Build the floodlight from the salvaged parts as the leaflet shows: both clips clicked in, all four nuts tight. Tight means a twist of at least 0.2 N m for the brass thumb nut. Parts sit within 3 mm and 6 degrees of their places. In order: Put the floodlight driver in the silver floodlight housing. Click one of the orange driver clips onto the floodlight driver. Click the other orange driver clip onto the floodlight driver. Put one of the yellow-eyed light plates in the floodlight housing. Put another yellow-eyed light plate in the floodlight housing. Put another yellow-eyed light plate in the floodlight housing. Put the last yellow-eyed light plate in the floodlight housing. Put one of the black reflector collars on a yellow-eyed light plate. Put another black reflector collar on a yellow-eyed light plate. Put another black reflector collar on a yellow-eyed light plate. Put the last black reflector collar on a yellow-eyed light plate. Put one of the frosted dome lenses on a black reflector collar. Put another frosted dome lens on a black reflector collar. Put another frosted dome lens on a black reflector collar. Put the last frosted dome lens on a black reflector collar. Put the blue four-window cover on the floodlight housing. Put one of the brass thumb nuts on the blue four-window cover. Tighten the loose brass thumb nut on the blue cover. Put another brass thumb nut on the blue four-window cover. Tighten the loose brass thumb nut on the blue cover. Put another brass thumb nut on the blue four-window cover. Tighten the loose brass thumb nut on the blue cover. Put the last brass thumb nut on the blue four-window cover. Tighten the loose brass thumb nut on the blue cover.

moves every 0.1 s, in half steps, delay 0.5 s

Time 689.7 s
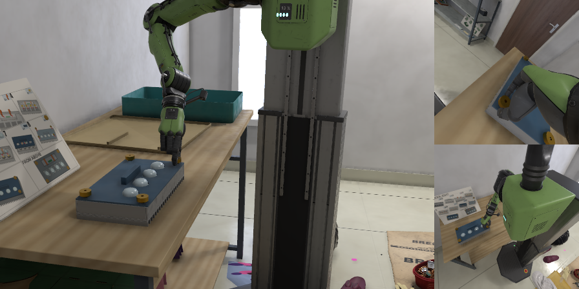C516 R473596546500600499494499400018t514524625i517570626m507544570r490542562e454507629

Rt509510499i494490498
Rt508505500i494493498
Rt508504500i495494498
Rt509504499i494494497
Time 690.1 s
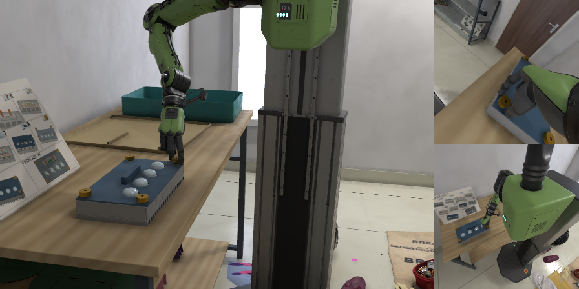C516 R473596546500600499494499400004t499533625i531561626m507544570r490542562e454507629

Rt510505498i494494497
Rt511506498i494494497
Rt511507497i493493497
Rt511508497i494492497
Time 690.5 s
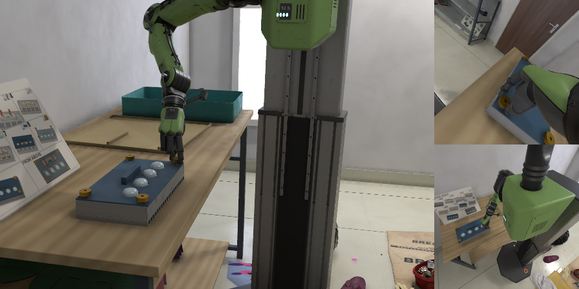C516 R473596546500600499494499400003t502535625i528560626m507544570r490542562e454507629

Rt510509497i495491497
hold
Rt503498500i498501500
Rt502496500i499504500
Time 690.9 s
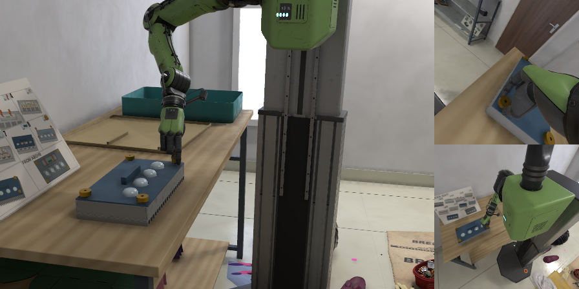C516 R473596546500600499494499400009t509531624i522564626m507544570r490542562e454507629

Rt501495500i499505500
Rt495497500i504503500
Rt488501500i511499500
Rt483506500i515494500
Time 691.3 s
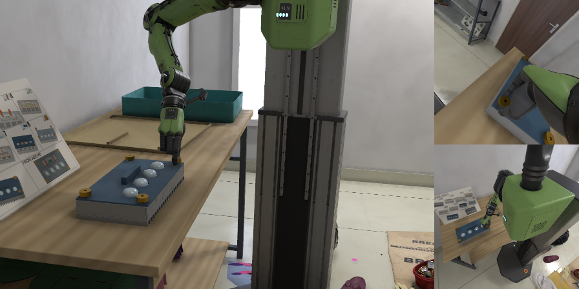C516 R473596546500600499494499400011t515529624i515566625m507544570r490542562e454507629

Rt486508500i513492500
Rt494509500i505492500
Rt504510500i498491499
Rt509511499i494489498
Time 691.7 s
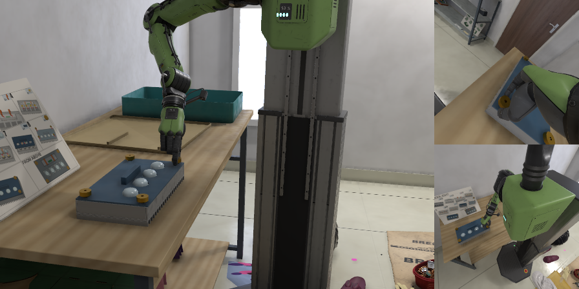C516 R473596546500600499494499400017t511525624i520570626m507544570r490542562e454507629

Rt509506500i494492498
hold
Rt509504499i495494497
Rt509505498i494494497
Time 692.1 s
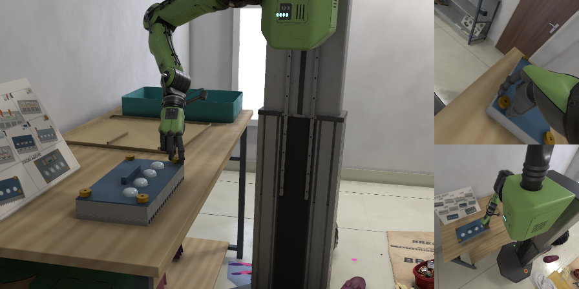C516 R473596546500600499494499400003t499534625i531560626m507544570r490542562e454507629

Rt510505498i493494497
Rt511506498i493494497
Rt511507497i493492497
Rt510509497i494491497
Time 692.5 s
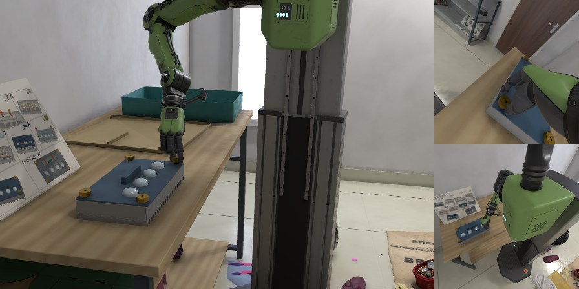C516 R473596546500600499494499400003t503534625i528560626m507544570r490542562e454507629

Rt509509497
Rt504499500i498501500
Rt502497500i499503500
Rt501495500i499505500
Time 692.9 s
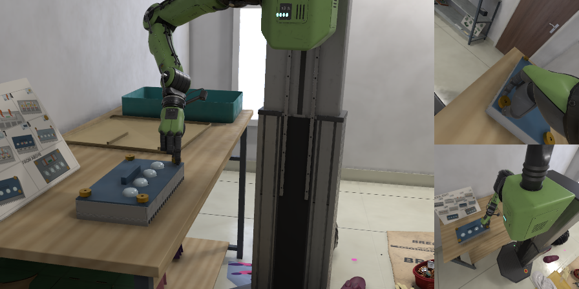C516 R473596546500600499494499400010t510530625i520565626m507544570r490542562e454507629

Rt498497500i502503500
R500500500t490499500i508501500
Rt484504500i514496500
Rt484508500i515493500
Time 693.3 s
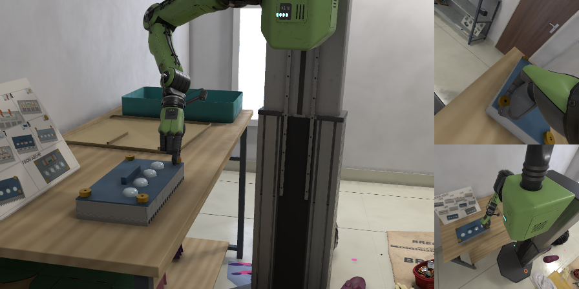C516 R473596546500600499494499400013t516527625i515567626m507544570r490542562e454507629

Rt492509500i509492500
Rt501510500i501491499
Rt507511499i495489498
Rt508510499i494490498
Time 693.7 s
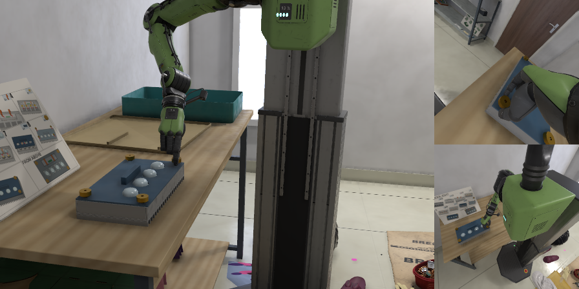C516 R473596546500600499494499400016t507525625i523569626m507544570r490542562e454507629

Rt508505499i495493498
Rt508504499i494494497
Rt510504499i494494497
Rt510505498i493494497
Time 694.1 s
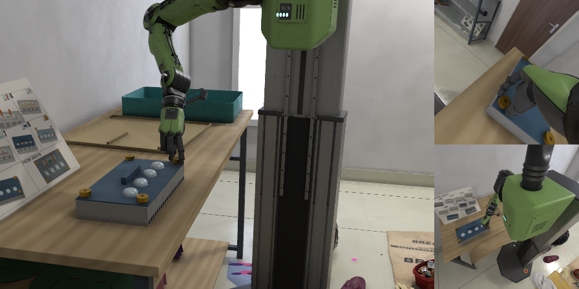C516 R473596546500600499494499400001t501536625i530559626m507544570r490542562e454507629

Rt510506498i493494497
Rt511507498i493493497
Rt511508497i494492497
Rt509509497i495491497
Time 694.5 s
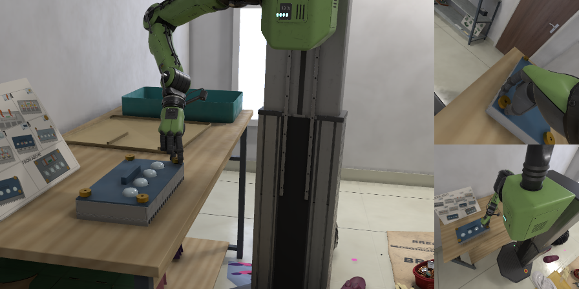C516 R473596546500600499494499400004t504534625i527561626m507544570r490542562e454507629

Rt507510497i498490498
Rt502498500i498502500
Rt501495500i499505500
Rt500495500i500504500
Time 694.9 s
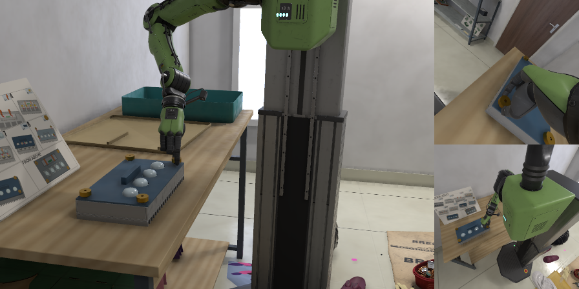C516 R473596546500600499494499400010t512530625i518565626m507544570r490542562e454507629

Rt494497500i506502500
Rt487502500i513498500
Rt483507500i515494500
Rt488509500i511492500
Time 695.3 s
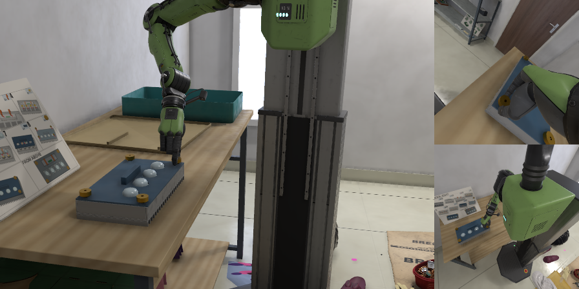C516 R473596546500600499494499400014t516527625i515568626m507544570r490542562e454507629

Rt496509499i503491499
Rt505510499i497490498
Rt508510499i494490498
Rt509505500i495493498
